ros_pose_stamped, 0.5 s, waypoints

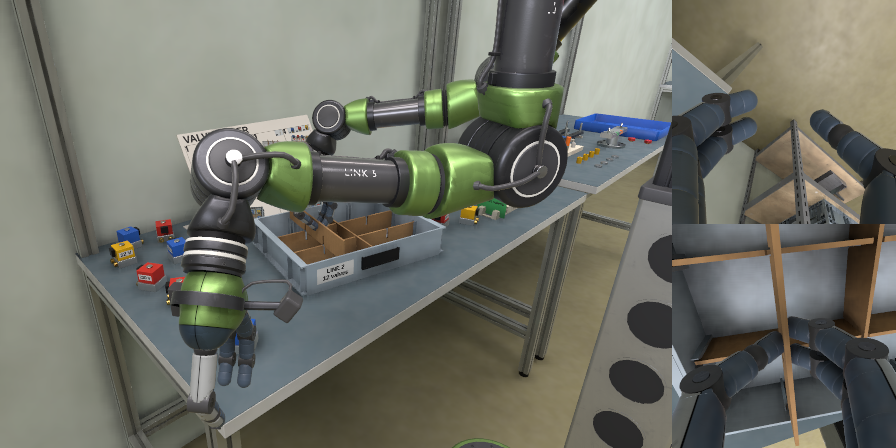R 533 119 98, -2 -14 -99, -23 -96 14, 0, tips 0 -7 144, 12 8 146, -12 8 146. L 172 567 151, 0 0 -100, -64 76 0, 40, tips 0 29 145, 12 -28 146, -12 -28 146. Base. Camera -169 730 512, 66 -63 -41, -69 -72 1
right_pose: {position: {x: 0.5330, y: 0.1190, z: 0.0983}, orientation: {x: 0.991, y: -0.114, z: 0.000, w: 0.071}}
right_gripper: {position: 0.0000}
right_thumb: {thumb_x: 0.0000, thumb_y: -0.0066, thumb_z: 0.1443}
right_index: {index_x: 0.0115, index_y: 0.0080, index_z: 0.1462}
right_middle: {middle_x: -0.0115, middle_y: 0.0081, middle_z: 0.1458}
left_pose: {position: {x: 0.1721, y: 0.5671, z: 0.1511}, orientation: {x: -0.343, y: 0.939, z: 0.001, w: 0.000}}
left_gripper: {position: 0.0396}
left_thumb: {thumb_x: 0.0000, thumb_y: 0.0288, thumb_z: 0.1451}
left_index: {index_x: 0.0115, index_y: -0.0280, index_z: 0.1465}
left_middle: {middle_x: -0.0115, middle_y: -0.0280, middle_z: 0.1465}
base: {forward: 0.0000, left: 0.0000, turn_left: 0.000}

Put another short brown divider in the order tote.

right_pose: {position: {x: 0.5344, y: 0.1190, z: 0.0540}, orientation: {x: 0.991, y: -0.113, z: -0.002, w: 0.069}}
right_gripper: {position: 0.0002}
right_thumb: {thumb_x: 0.0000, thumb_y: 0.0155, thumb_z: 0.1313}
right_index: {index_x: 0.0115, index_y: -0.0138, index_z: 0.1343}
right_middle: {middle_x: -0.0115, middle_y: -0.0117, middle_z: 0.1349}
left_pose: {position: {x: 0.1721, y: 0.5669, z: 0.1512}, orientation: {x: -0.343, y: 0.939, z: 0.001, w: 0.001}}
left_gripper: {position: 0.0398}
left_index: {index_x: 0.0115, index_y: -0.0283, index_z: 0.1465}
left_middle: {middle_x: -0.0115, middle_y: -0.0283, middle_z: 0.1465}
base: {forward: 0.0001, left: -0.0001, turn_left: 0.000}
